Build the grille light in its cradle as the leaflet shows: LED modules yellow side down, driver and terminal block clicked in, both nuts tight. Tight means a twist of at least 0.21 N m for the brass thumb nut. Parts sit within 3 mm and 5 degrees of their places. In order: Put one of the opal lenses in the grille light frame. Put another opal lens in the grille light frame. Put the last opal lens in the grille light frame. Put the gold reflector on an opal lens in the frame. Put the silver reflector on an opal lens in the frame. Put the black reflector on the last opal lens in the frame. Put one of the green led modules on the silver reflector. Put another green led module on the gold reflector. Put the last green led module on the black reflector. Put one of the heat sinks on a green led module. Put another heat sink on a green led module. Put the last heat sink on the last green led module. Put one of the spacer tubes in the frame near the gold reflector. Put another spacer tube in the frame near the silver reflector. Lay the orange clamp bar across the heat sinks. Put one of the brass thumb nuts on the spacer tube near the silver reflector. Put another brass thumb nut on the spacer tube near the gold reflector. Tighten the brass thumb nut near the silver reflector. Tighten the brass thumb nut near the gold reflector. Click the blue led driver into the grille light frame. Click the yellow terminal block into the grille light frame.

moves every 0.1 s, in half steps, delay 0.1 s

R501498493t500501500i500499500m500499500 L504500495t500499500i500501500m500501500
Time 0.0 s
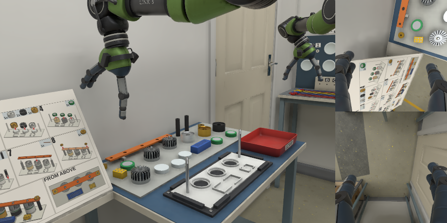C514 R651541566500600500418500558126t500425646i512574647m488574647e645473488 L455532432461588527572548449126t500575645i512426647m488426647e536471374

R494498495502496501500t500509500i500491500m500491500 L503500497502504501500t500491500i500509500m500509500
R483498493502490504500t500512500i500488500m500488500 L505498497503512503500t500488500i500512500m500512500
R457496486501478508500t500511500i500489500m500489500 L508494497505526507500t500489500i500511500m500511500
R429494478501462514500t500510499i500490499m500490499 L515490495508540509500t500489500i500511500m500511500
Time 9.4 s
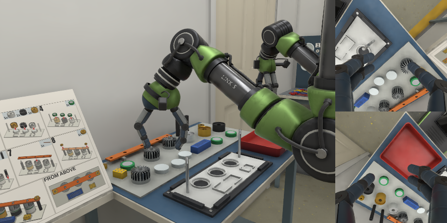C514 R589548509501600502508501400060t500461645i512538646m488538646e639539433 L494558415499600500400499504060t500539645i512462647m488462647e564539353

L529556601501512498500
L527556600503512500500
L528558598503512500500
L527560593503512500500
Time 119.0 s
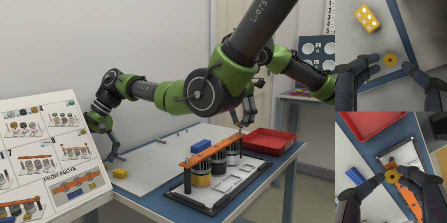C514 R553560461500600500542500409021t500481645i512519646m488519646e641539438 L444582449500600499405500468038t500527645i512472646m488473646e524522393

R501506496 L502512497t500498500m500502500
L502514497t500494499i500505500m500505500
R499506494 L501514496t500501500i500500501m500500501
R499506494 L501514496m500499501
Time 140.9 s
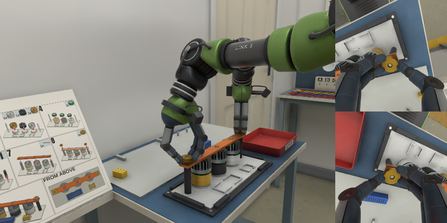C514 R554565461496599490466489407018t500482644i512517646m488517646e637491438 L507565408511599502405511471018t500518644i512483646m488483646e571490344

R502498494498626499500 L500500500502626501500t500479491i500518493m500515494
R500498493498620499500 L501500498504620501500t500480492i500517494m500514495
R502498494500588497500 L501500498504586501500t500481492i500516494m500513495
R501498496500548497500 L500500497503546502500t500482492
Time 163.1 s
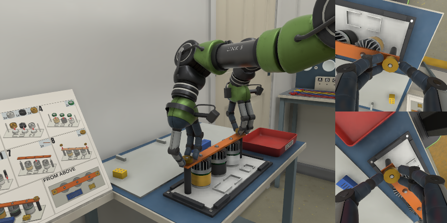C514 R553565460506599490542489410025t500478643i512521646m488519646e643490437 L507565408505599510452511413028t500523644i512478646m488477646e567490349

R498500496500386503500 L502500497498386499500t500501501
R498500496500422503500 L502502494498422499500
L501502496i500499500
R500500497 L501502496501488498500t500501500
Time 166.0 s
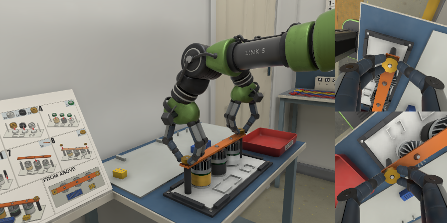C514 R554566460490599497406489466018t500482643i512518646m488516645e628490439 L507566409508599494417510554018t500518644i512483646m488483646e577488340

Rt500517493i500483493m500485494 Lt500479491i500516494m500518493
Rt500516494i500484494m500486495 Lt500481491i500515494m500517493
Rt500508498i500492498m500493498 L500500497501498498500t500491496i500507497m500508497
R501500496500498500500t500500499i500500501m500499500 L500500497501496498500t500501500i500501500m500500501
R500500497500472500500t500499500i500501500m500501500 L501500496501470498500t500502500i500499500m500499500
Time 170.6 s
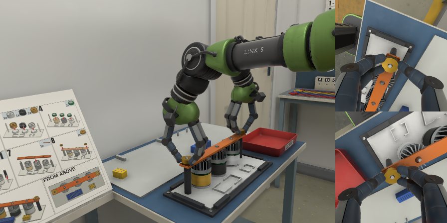C514 R554566460490599496409489460018t500482644i512518646m488517645e628490439 L507566409509599493413511549020t500519645i512482646m488482646e577488340

Lt500489496i500509497m500509497
hold
hold
L500500497500500500500
hold
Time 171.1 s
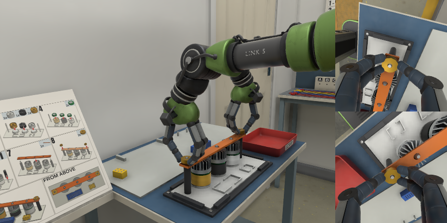C514 R554566460490599497406490467018t500482644i512518646m488517645e628490439 L507566409509599494417510555020t500518645i512482647m488481646e577488340

R498496496
hold
hold
Rt500523490m500482493
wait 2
Rt500514494i500488496m500489496 L502500497500498500500t500494498i500506498m500506498
R500498497500490500500t500503499i500498499m500498499 L502500497500490500500t500499500i500501500m500501500
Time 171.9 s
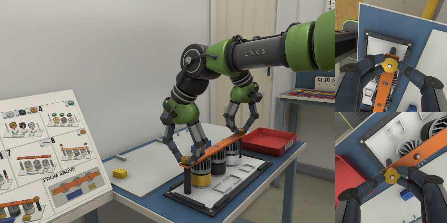C514 R554565460490599497406490467019t500481644i512518646m488517646e627490439 L507566409508599494417510555020t500518645i512482647m488481646e577488340

R500498497500456500500t500499500i500501500m500501500 L501500496500456500500t500501500i500499500m500499500
R500498497500420500500t500498500i500503500m500503500 L502500494501420498500t500502500i500497500m500497500
R500498497500392500500m500503500 L502502494500392500500t500503500i500496500m500496500
R500500500500378500500 L500502493500378500500i500496500
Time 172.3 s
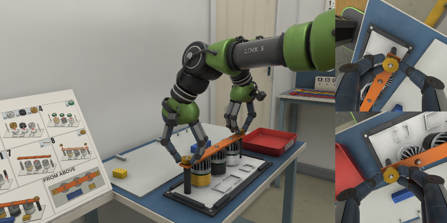C514 R553565460492599493421489440024t500478645i512520646m488518646e629490439 L507565409511599497404511527025t500522646i512480647m488480646e576488340

R500502500500372500500 L499502494499372502500t500502499
R498502499502370501500 L499502494499370502500
R500502497502370501500 L499502494499372502500
R501502496502370501500 L501500496498372499500
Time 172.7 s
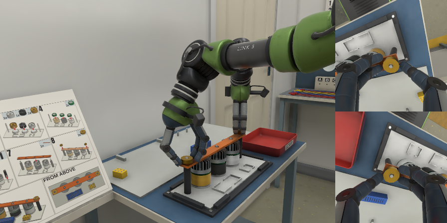C514 R553565461499599489486489402026t500478644i512521646m488520646e636491438 L507566408509599506413511452030t500524645i512477647m488477647e571489343

R501500496502370501500 L503502495498372499500t500500501
R499500494500372503500 L502502497498370499500
R499500494500374503500 L502502497498374499500t500501501
R499502494500380503500 L502500497498378499500
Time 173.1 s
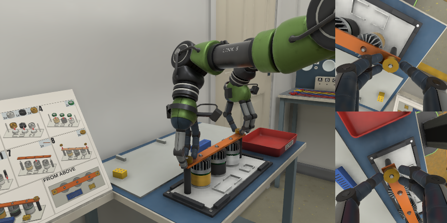C514 R553565460507599491561488421026t500478644i512521646m488520646e644490437 L507566408502599510472511404031t500524646i512477647m488477647e566490350

R498500496500406503500 L503500495498408499500
R498500496500446503500 L501500496498448499500
R500500497 L501502496501480498500
Rm500501500
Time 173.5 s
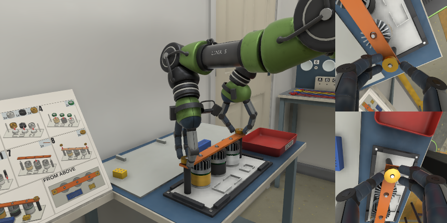C514 R552565460510599496591489461026t500478644i512522646m488520646e647490436 L507565408497600509522510403031t500525646i512477647m488477647e563491354

hold
Rt500498501i500501501m500501501 Lt500498500i500501500m500501500
R501502496t500502501i500497501m500497501 Lt500494500i500506500m500505500
Rt500503501
Rt500501500i500499500m500499500 Lt500498500i500502500m500501500
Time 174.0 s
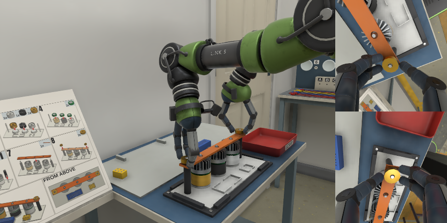C514 R552565461509599496592490462027t500478645i512522647m488521647e648490435 L508566408498599510523510403028t500523646i512478647m488478647e563491354

R501502496t500508497i500493497m500493497 Lt500491497i500507498m500507498
Rt500518492i500485494m500485494 Lt500483492i500512495m500513495
Rt500523488i500481492m500481492 Lt500481492i500514495m500515495
R501500496501526498500t500523489i500481493 L500502497500524500500t500483493
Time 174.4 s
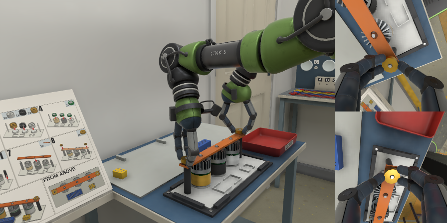C514 R553565460509599496592490462020t500481644i512519646m488518646e648490435 L508566408498599510523510403020t500519645i512483646m488481646e563491354

R502500497501564498500t500524488i500480492m500481492 L500500497500564500500m500514495
R502500497500600500500t500525487i500478491m500479491 L498500499500598500500t500483493i500513495m500514495
R502500497502620501500 L497500498500618500500
R502500497502628501500 L498500499502628501500
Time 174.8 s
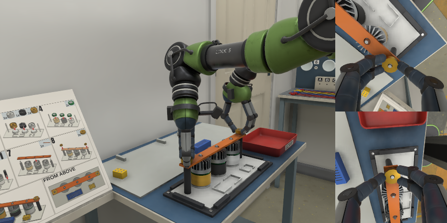C514 R553565461508599492569489429018t500482643i512518646m488517646e646490436 L507566408502599510484510402019t500518645i512483646m488482646e564491352

R502498497503630500500 L498500499502630501500
R502498497501632498500 L498500499502632501500
R501498496501632498500 L500500500502632501500
R501498496501632498500 L500500500502632501500
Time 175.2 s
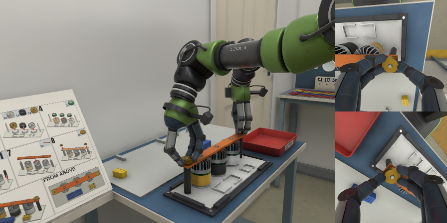C514 R553565461499599489498489401018t500482643i512518646m488517645e640490438 L507566408510599506419511443019t500519645i512483646m488482646e569490347

R501498496501632498500 L502500501502630501500
R501498496501630498500 L502500501502628501500
R500498493500626500500 L502500501503624502500
R500498493498610499500 L500500500503610502500
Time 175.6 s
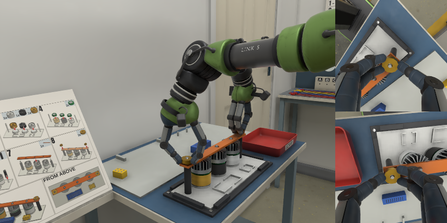C514 R554566461492599493427489432018t500482643i512518646m488517645e632491439 L507566409512599497402512517019t500519645i512483646m488482646e574489341

R499498494498572499500 L500500500503572502500
hold
hold
hold
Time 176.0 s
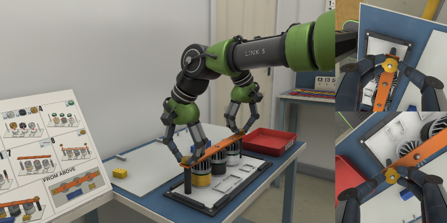C514 R554566460490599497406490467018t500482643i512518646m488517645e628490439 L507566409509599494417511555019t500518644i512483646m488482646e577488340

L500500497
Rt500517493i500486495m500486495 Lt500489496i500508497m500509497
R498498496500498500500t500504499i500497499m500497499 L500500497500498500500t500497499i500502499m500502499
R498498496500484500500t500499500i500501500m500501500 L500500497500484500500t500501500i500499500m500499500
R500500497500448500500t500498500i500502500m500503500 L501500496500448500500t500502500i500498500m500498500
R498500499500412500500i500502500 L502500494501414498500t500503500i500497500m500497500
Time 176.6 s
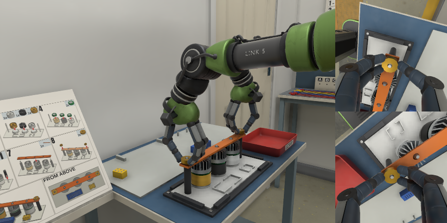C514 R553565460490599496407490465021t500480644i512519646m488518646e628490439 L507566409509599494416511553022t500519645i512481646m488480646e577488340

R500500497500388500500 L500502493500388500500m500498500
R500500497500376500500 L499502494500378500500t500502500
R498500499502372501500 L499502494499372502500
R498502499502370501500t500502499 L499502494499370502500
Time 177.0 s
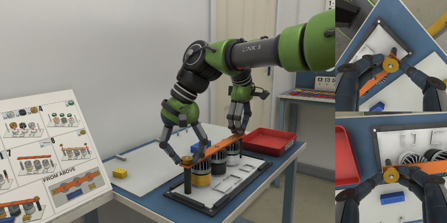C514 R553565461494599490444489418026t500478644i512521646m488520646e632491438 L507566408511599500401511496028t500523645i512479646m488478646e574489341

R500502497502370501500 L501502496499370502500i500499500m500499500
R500502497502370501500 L501502496499370502500t500501500i500498500
R499500494502372501500t500502499 L502500497498372499500m500499500
R499500494502372501500 L503502495498372499500
